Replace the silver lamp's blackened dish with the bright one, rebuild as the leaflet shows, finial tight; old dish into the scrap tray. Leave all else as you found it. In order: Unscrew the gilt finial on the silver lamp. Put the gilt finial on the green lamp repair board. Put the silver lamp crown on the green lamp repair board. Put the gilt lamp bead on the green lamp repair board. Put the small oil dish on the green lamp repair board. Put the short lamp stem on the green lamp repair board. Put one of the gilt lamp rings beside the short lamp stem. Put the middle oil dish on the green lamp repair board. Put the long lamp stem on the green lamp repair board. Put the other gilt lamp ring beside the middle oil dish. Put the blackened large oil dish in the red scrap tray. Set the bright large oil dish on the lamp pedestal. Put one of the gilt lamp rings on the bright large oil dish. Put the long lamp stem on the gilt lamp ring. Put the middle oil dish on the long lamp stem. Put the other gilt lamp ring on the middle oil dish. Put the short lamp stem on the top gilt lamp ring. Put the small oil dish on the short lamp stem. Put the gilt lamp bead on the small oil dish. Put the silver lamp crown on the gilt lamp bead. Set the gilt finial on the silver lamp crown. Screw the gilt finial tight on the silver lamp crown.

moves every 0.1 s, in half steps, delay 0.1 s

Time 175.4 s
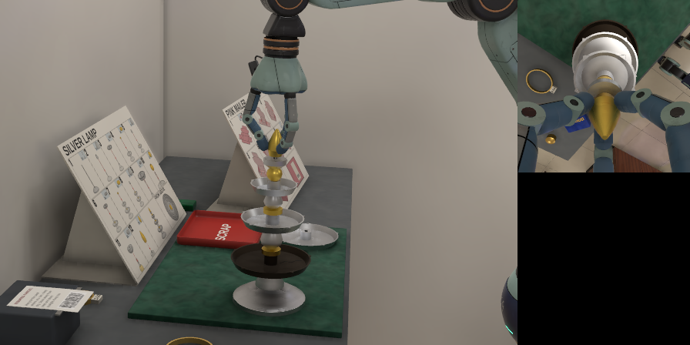C515 R510573563500600500600500495022t500482647i517509646m483510646e596506578

hold
hold
R500498500
hold
R500498500
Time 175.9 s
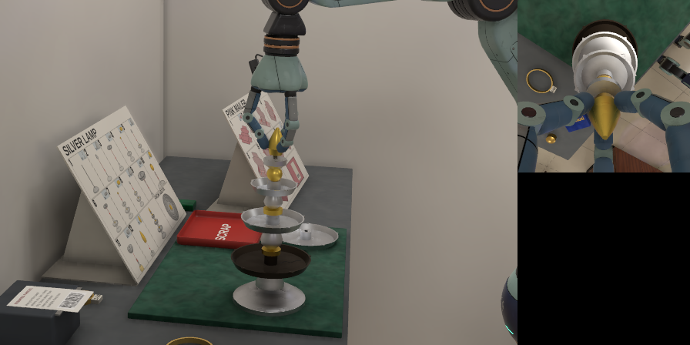C515 R510572563500600500600500495022t500482647i517509646m483510646e596506578

R500486500
R500472500
R503468500
R502474501
R500486500
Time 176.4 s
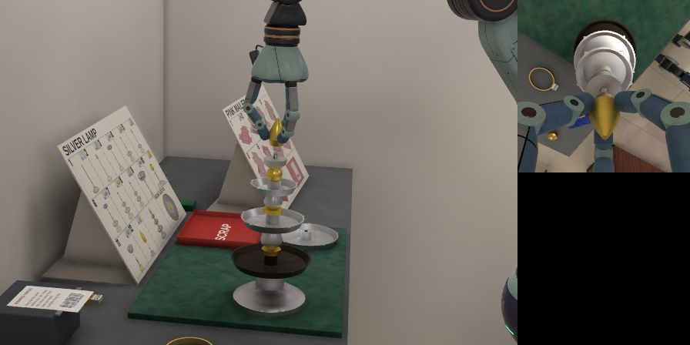C515 R510567563500600500600500495022t500482647i517509646m483510646e596506578

hold
hold
hold
R513500509500508500500
R527504520500520500500
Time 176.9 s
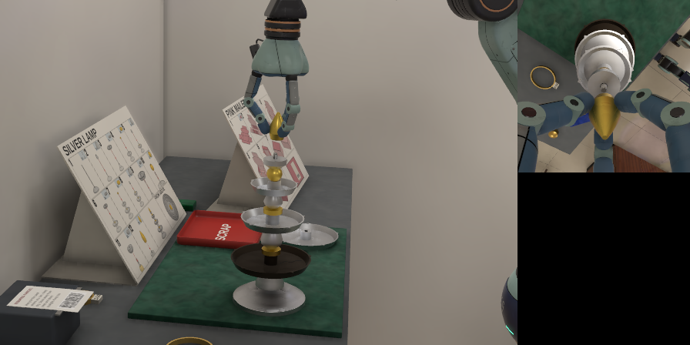C515 R511566563500600500600500494022t500482647i517509646m483510646e596506578

R543514529500536500500
R553532536498554499500
R555552540498574499500
R553570539500590500500
R550578534501600498500
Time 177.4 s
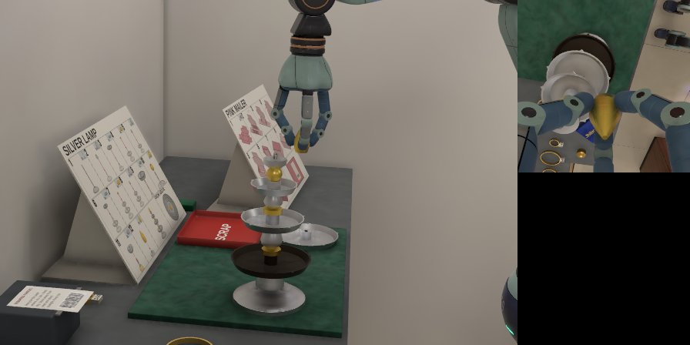C515 R523575573500600499584500447022t500482647i517509646m483510646e608499582

R542578528498602499500
R534578525498604499500
R531578522500604500500
R527580520501602498500
R525582516498604499500
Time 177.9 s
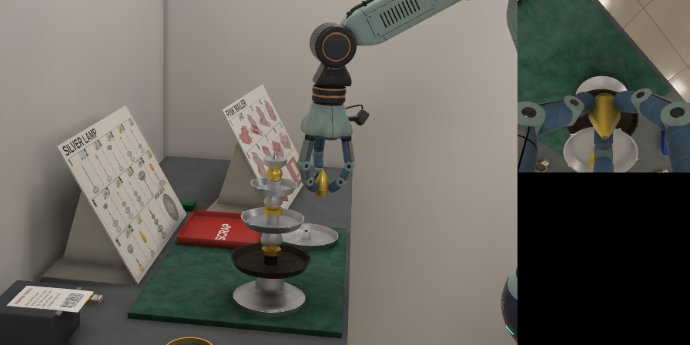C515 R534597580500600500503500400022t500482647i517509646m483510646e613497584

R522586514498604499500
R521592515500602500500
R519594514500596500500
R516596512500592500500
R510586507500572500500
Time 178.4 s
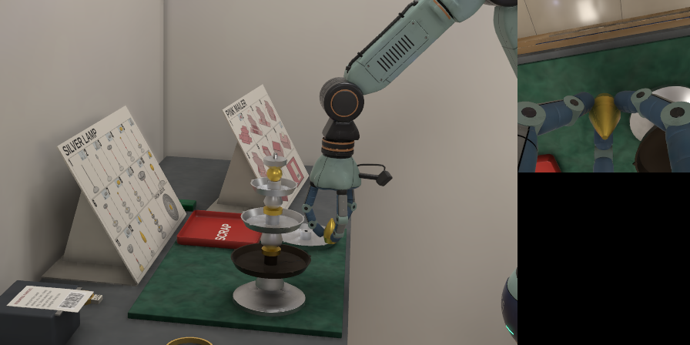C515 R540622584500600500421500439022t500482647i517509646m483510646e606500585

R506574505500552500500
R503556502500530500500
R502542501499514502500
R500530500
R501522498
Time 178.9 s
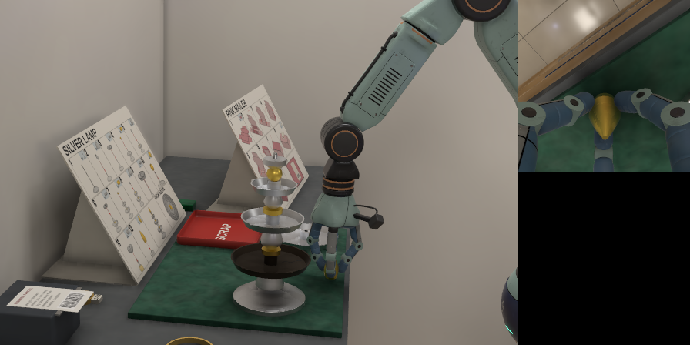C515 R541639585500600500405500470022t500482647i517509646m483510646e595507586

hold
R500502500
Rm512492494
hold
Rt500508496i490495495m509494495
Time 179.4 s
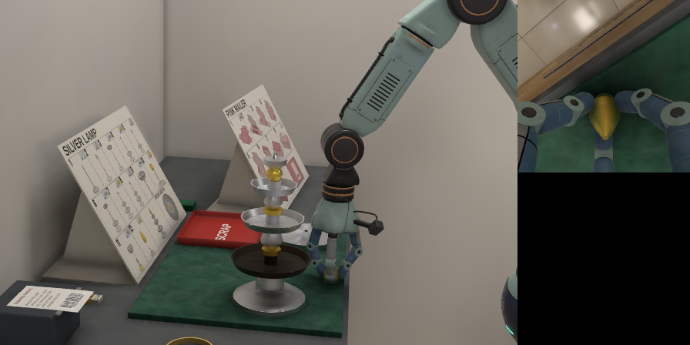C515 R541640584500600500405500470022t500482646i517509646m483510646e593508586

Rt500503499i497498499m503498499
Rt500499500i501500500m499501500
Rt500497500i503501500m498502500
Rt500495500i504502500m496503500
Rt500486500i511507500m489507500
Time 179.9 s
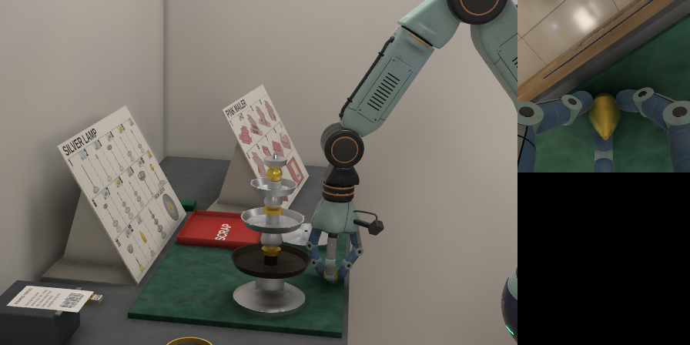C515 R541640585500600500405500470027t500479647i519510646m481511646e593508586

Rt500488500i509506500m491505500
Rt500492500i506504500m494503500
Rt500498500
hold
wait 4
R500478500t500498500i502501500m498501500
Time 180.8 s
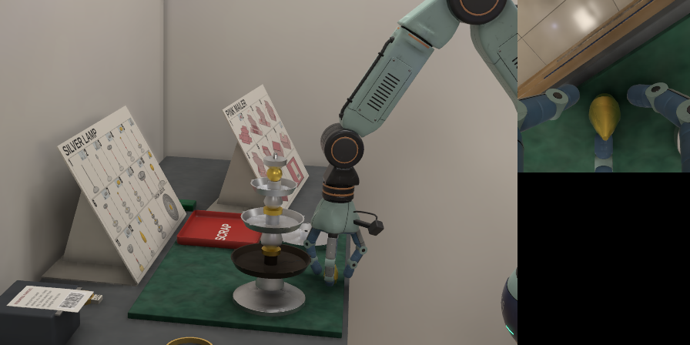C515 R541641585500600500405500470049t500467647i528516647m472516646e593508586

R500454500
R500444500500504500500
R500444500500510500500
R500438500500522500500
R500428500500540500500
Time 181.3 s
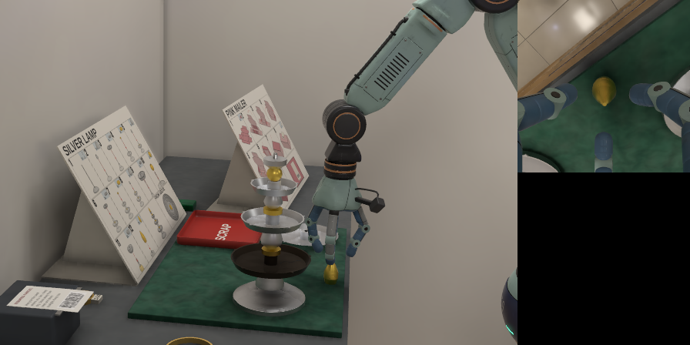C515 R541628585500600500403500475053t500465647i530517647m470517646e600503586

R498412499498562499500
R497400498498580499500
R492394497498594499500
R492398494500600497500
R489404492500602497500
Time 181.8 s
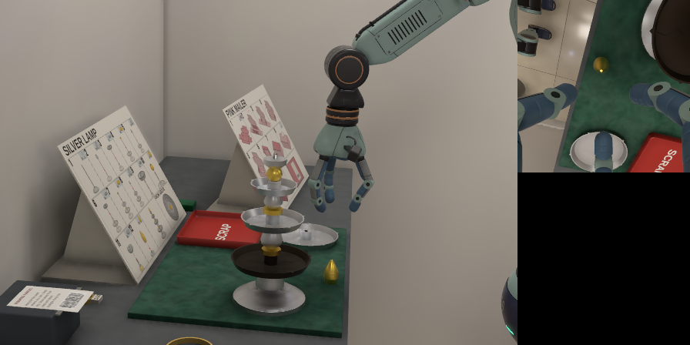C515 R540602584500600499410500543053t500465647i530517647m470517646e614496586

R485408489500604500500
R481410486500606500500
R475414484498602499500
R463418476498602499500
R449428465498604499500
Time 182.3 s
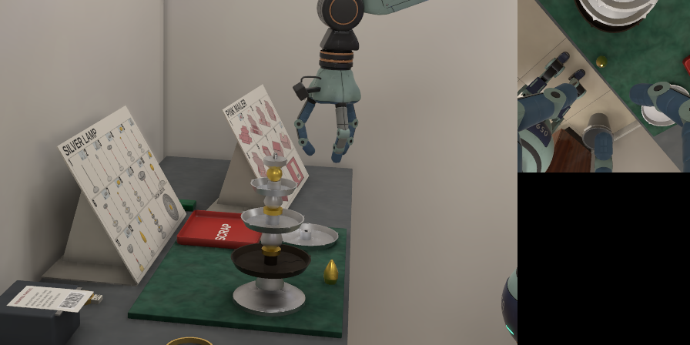C515 R535577580500600500485500599053t500465647i530517647m470517646e619494585

R433452453500602500500
R421476445499594502500
R423502446499578502500
R433518453500560500500
R452520467500538500500
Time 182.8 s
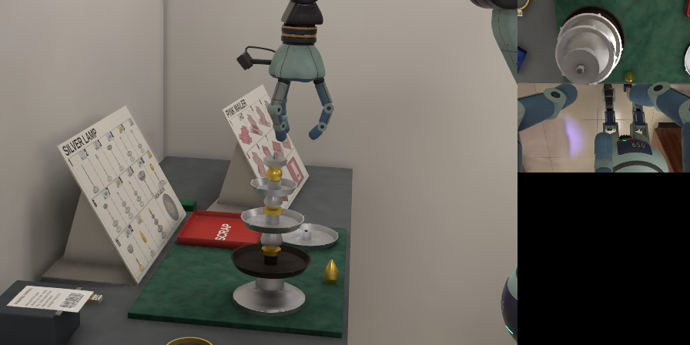C515 R516569567500600500565500576053t500465647i530517647m470517646e604501581

R468518479499522502500
R487510491499510502500
hold
hold
R500522500t500501500i499500500
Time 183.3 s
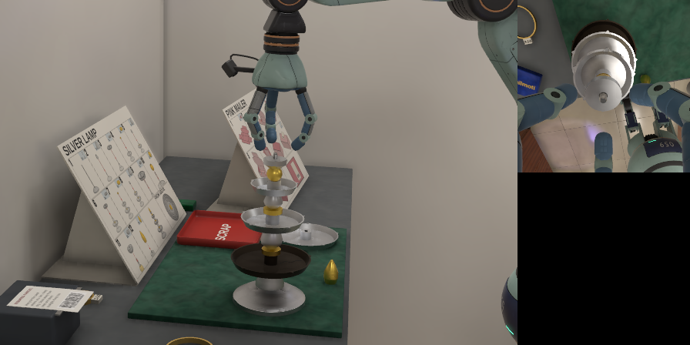C515 R511571563500600500576500565053t500465647i530517647m470517646e596507578

R498544499m501500500
R498542499
R500528500
hold
hold
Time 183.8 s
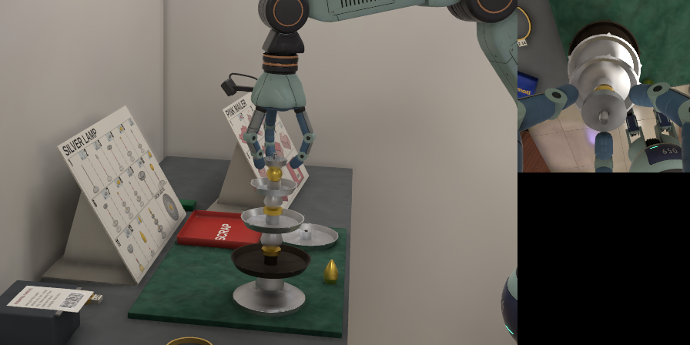C515 R510580563500600500575500566052t500466647i529517647m471517646e595507578

R501500498
hold
R500500500t500505500i495497500m504497500
Ri491495500m509495500
Rt500505500i496497500
